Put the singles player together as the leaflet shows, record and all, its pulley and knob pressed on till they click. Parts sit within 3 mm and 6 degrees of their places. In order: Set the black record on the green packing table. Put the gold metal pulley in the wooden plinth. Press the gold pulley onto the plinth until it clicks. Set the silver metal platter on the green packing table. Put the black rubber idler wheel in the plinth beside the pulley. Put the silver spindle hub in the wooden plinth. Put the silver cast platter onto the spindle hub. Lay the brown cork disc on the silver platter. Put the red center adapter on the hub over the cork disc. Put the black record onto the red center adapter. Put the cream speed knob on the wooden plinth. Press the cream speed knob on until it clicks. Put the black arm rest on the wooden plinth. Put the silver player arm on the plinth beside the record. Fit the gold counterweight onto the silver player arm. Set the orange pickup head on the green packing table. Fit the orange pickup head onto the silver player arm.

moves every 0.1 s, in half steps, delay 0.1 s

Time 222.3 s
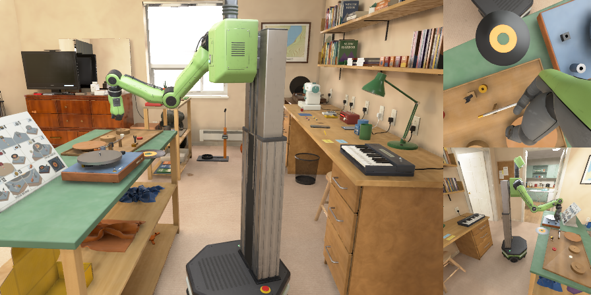C515 R365566653464557574526582449011t515528625i516565625m506543574r490540566e438542641

B500500481
R500500496 B505500498
R498500496500498500500 B517500515
R496500496 B532501530
B545502540
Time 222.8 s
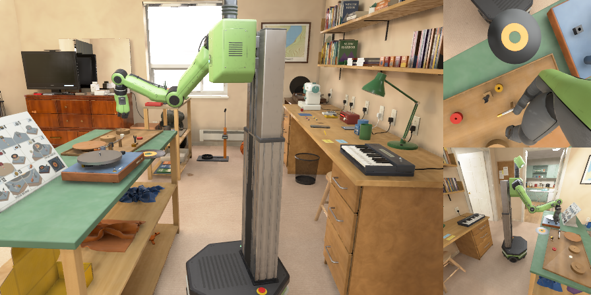C515 R367566661468557575523582447011t515528625i516565625m506543574r490540566e439542644

R490506495 B549502542
B545501537
B532501527
R510492505
R510494505
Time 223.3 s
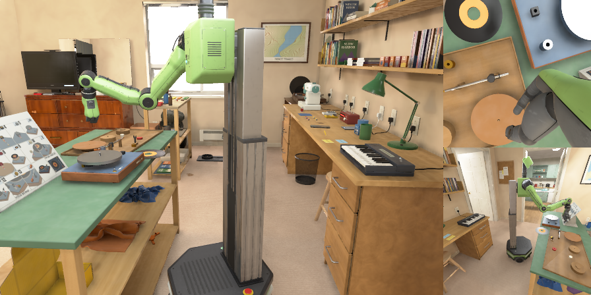C515 R335567633458558570531582451011t515528625i516565625m506543574r490540566e411542627

hold
hold
hold
hold
hold
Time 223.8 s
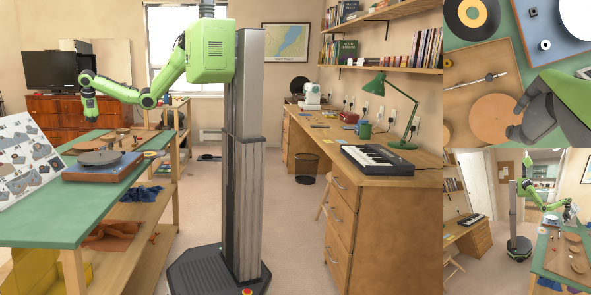C515 R336566633458557570530582451011t515528625i516565625m506543574r490540566e410542627

hold
hold
R500510500e500510500
R498528498e500526500
R500544500e502540500
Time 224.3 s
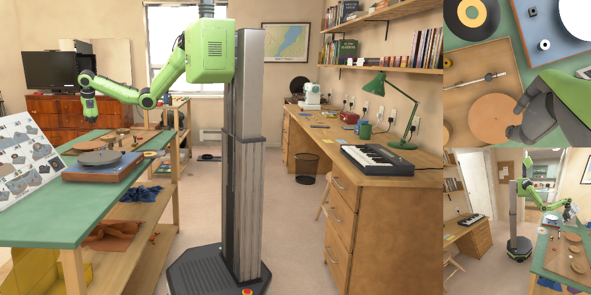C515 R336567633458557570530582451011t515528625i516565625m506543574r490540566e410542627

R500550500e502544500
R500550500e502544500
R500544498e500544500
R500532498e496542500
hold
